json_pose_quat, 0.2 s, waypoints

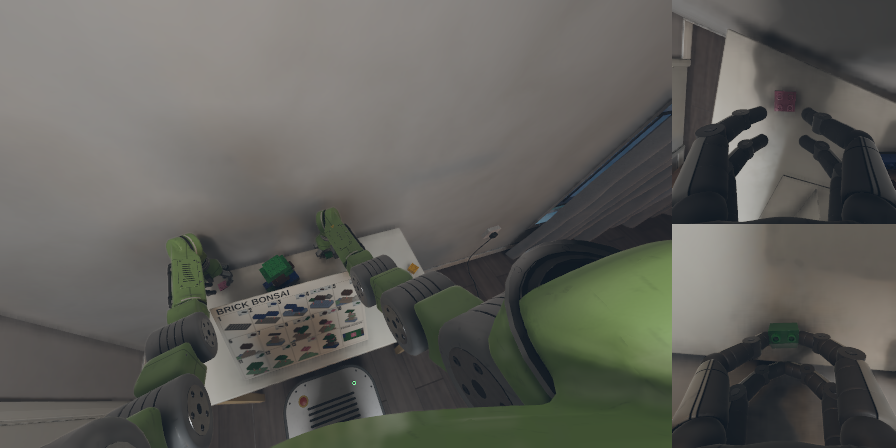R 607 -131 21, 14 2 -99, -14 99 0, 25, tips 18 -20 146, 18 21 146, -18 5 140, -18 -5 140. L 562 294 59, 0 0 -100, 34 -94 0, 38, tips 18 27 147, 18 -27 147, -18 -27 147, -18 27 147. Base. Camera 106 -20 909, 57 -17 -81, -29 -96 0
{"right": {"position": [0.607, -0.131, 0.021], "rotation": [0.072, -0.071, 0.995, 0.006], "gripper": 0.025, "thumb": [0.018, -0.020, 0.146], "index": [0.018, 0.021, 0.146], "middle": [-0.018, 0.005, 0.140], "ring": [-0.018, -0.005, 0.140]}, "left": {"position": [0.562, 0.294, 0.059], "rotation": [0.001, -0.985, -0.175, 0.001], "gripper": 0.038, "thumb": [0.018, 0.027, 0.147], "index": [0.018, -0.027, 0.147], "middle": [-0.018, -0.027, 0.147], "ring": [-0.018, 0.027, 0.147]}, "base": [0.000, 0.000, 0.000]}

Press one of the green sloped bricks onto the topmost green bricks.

{"right": {"position": [0.608, -0.131, 0.022], "gripper": 0.010, "thumb": [0.018, 0.011, 0.130], "index": [0.018, -0.023, 0.122], "middle": [-0.018, -0.019, 0.125], "ring": [-0.018, 0.019, 0.125]}}
